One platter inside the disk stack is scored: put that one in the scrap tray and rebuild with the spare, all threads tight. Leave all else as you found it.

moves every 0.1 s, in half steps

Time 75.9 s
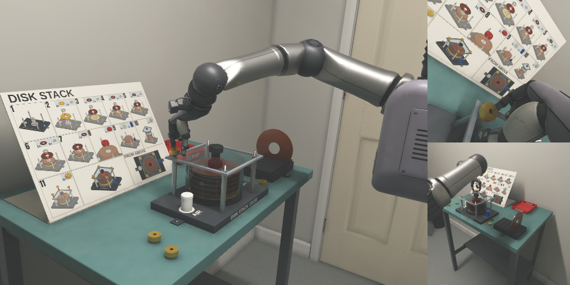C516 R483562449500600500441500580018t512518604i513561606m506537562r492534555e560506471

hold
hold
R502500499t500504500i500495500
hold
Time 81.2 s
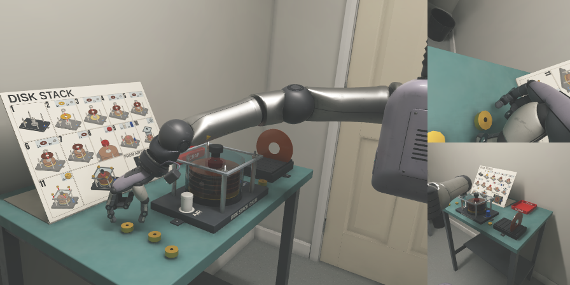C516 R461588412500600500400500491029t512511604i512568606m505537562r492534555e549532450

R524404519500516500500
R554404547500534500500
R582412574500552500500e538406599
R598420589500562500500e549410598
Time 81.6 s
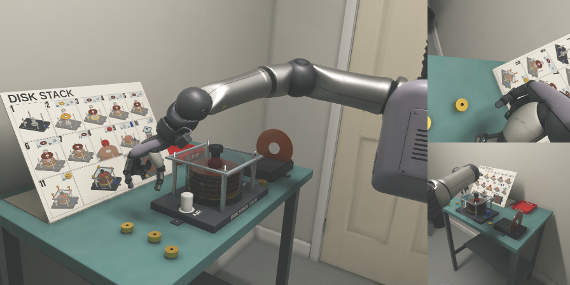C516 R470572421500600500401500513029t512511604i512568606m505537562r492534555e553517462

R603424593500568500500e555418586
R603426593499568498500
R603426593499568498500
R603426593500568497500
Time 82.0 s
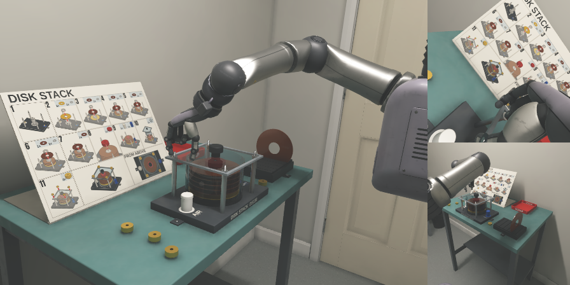C516 R488559438499600499414500552029t512511604i512568606m505537562r492534555e563504476

R603432593500568497500
R602442592502568499500
R584478575502556499500
R551526547500536497500
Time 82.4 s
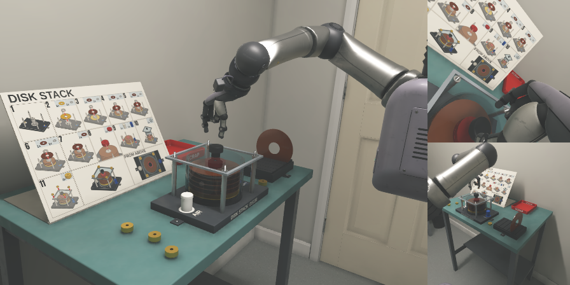C516 R505551453499600500439499579029t512511604i512568606m505537562r492534555e575495484

R521558519
R504562505e488530507
R499542498
R500522497
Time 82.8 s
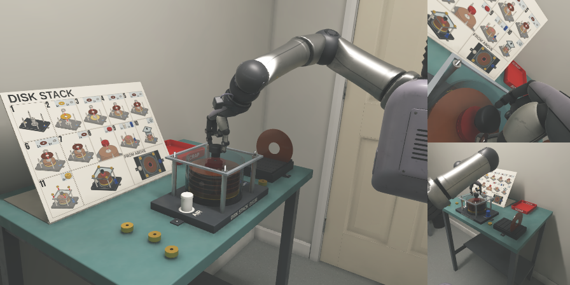C516 R506561455500600500443500582029t512511604i512568606m505537562r492534555e574499486

hold
hold
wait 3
Rt500505500i500495500
hold
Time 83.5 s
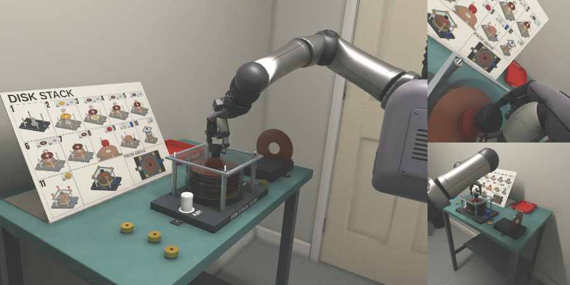C516 R506561455500600500442500582028t512511604i512567606m505537562r492534555e574499486

Ri500494499
Rt500504500i500493499
Rt500504500i500494500
Ri501500500
Rt501503500i501497500
Rt501512498i501487497m500500498r500500498
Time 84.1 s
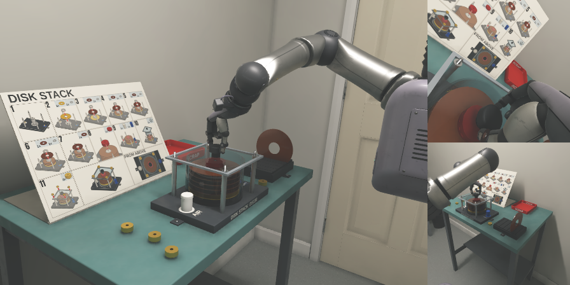C516 R506561455500600500442500582019t512517605i513562605m505537562r492534555e574499486

Rt502520495i502478494m500500497
Rt502523493i503476492r500500497
R500490497t502524493i504475492m500500497
R500474497r500500498
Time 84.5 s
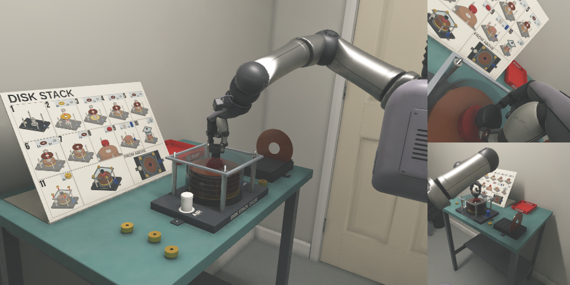C516 R506561455500600500442500582017t512518604i513559605m505537559r492534552e574499486

R500452497m500500497r500500498
R502432499t502525492r500500498
R502420499
R503416498t503525492m500500498r500500498
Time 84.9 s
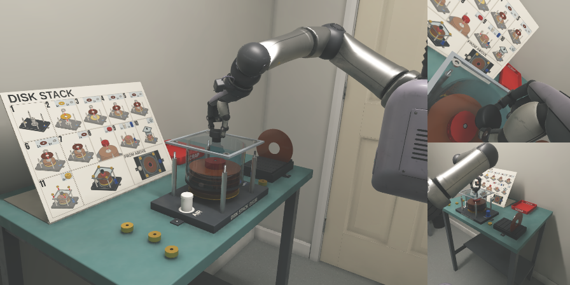C516 R506549455500600500442500582017t512519604i513559605m505537556r492534550e576495486

R500418497
R500418497
R500418497m500500498r500501498
R503418498
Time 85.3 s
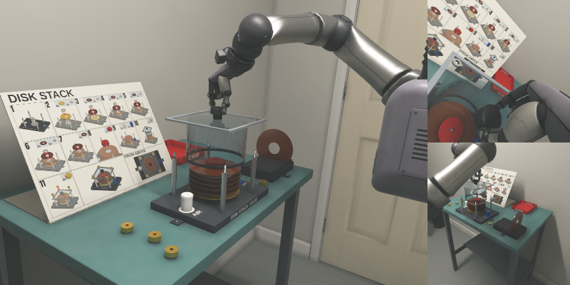C516 R506535455500600500442500582017t513519604i513559605m505537554r492535548e579490484

R502426516
R502440550
R502460588m500501499r499501499
R504480614
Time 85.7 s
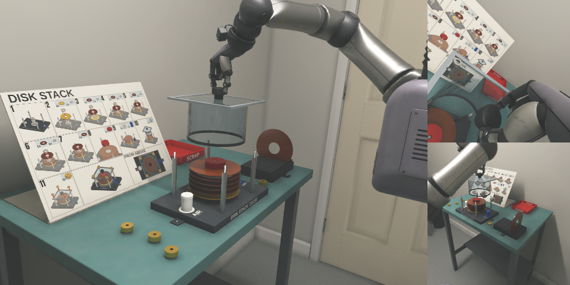C516 R506526465500600500442500582017t513519604i513559605m505537553r491536547e583487486

R505492628501500502500e542528554
R504498631
R504498631
R503498629
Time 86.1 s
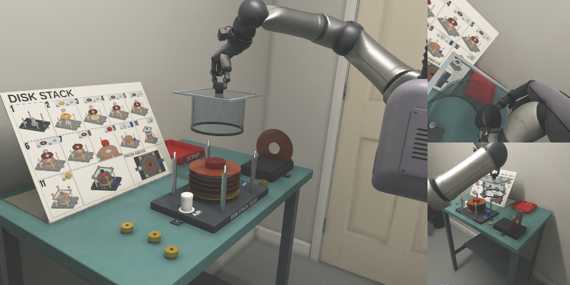C516 R506526488500600500442500582017t513519604i513559605m505538553r491536546e590492495

R503500629
R503502629
R504520621
R504550606
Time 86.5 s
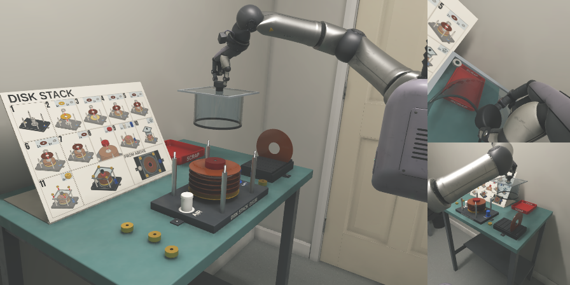C516 R506528511500600500442500582017t513519604i513559605m505538553r491536546e595497499

R501582576
R502608543
R501620514
R500624500
